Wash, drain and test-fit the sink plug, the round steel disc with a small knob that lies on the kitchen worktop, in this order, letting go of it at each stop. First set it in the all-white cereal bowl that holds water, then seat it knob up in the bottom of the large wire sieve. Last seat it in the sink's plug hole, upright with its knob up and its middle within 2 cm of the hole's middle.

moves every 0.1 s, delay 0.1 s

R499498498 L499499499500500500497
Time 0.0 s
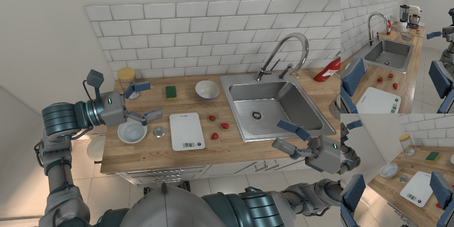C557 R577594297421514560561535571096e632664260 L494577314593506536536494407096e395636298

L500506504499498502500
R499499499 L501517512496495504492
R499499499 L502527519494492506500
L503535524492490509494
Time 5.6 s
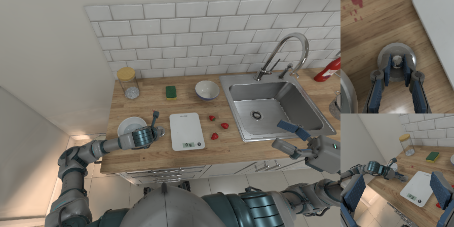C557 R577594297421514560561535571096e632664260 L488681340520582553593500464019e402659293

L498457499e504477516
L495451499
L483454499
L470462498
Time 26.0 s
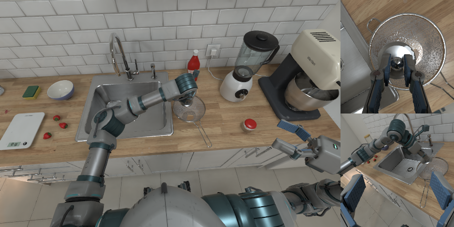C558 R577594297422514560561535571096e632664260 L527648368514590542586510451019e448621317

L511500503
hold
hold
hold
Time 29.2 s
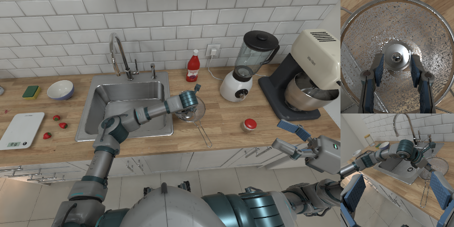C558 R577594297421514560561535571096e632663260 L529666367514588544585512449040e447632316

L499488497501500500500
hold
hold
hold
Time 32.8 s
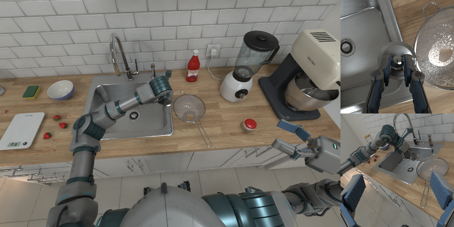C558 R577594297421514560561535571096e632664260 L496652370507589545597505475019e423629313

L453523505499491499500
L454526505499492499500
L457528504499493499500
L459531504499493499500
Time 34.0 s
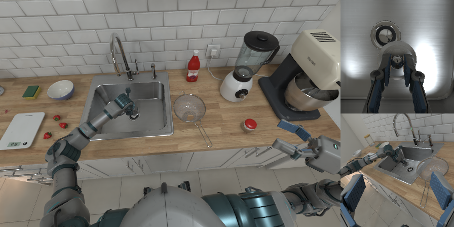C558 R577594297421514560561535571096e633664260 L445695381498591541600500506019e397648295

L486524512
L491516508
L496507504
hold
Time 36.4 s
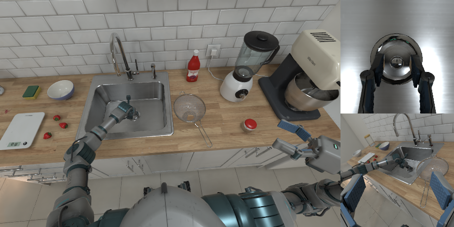C558 R577594297421514560561535571096e632664260 L437724392497591542600501506040e408658297

L499485493
L500473486501500500510
L500462480
L500456475500500500514
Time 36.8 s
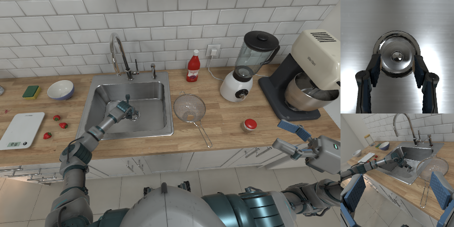C558 R577594297421514560561535571096e632664260 L437718389497591542600501506055e403656295

L500453472502500500500
L500455471505500500517
L500457469506500500500
L501458468507500500515
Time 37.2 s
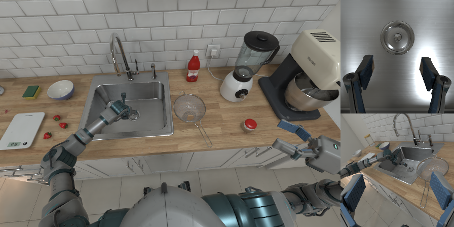C558 R577594297421513560561535571096e632664260 L438699378497588547600501506076e391651289

L501461469506499500500
L501466472505499500507
L500473478504500500500
L500480484503500500500
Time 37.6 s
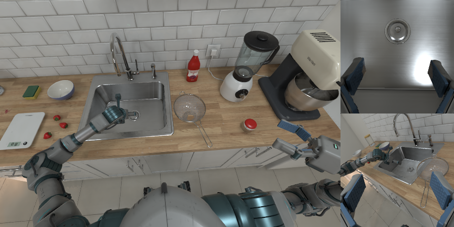C557 R578594297421513560561535571096e633664260 L439683366496583555600500506096e382647282

L500489492
hold
hold
hold
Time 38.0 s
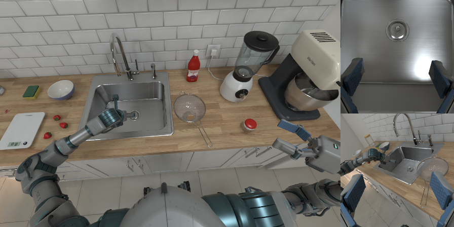C557 R578594297421514560561535571096e633664260 L439678362496582558600500506096e380645280

hold
hold
hold
hold
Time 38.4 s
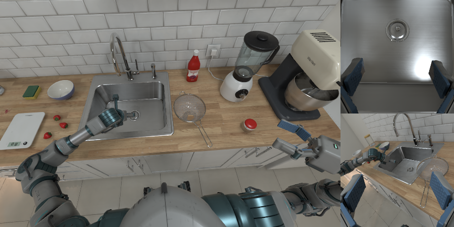C557 R578594297421514560561535571096e633664260 L439678362496582557600500506096e380645280

hold
hold
hold
hold
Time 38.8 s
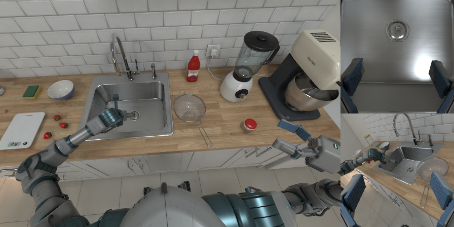C557 R578594297421514560561535571096e633664260 L439678362496582557600500506096e380645280

hold
hold
hold
hold
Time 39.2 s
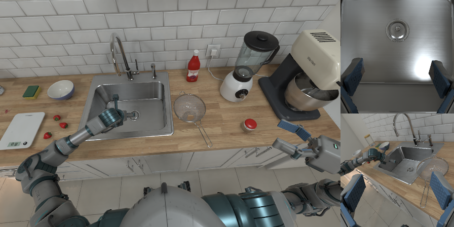C557 R578594297421514560561535571096e633664260 L439678362496582557600500506096e380645280

done
